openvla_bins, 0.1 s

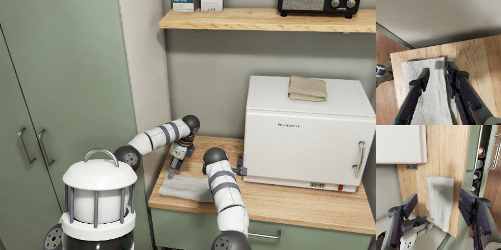R 111 180 1174, 15 37 92, -14 93 -35, 80. L -56 170 1380, -28 74 61, 36 -51 79, 34. Camera 1798, -4 -84 -53

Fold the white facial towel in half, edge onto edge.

128 128 128 128 128 128 170 127 132 134 119 130 125 72
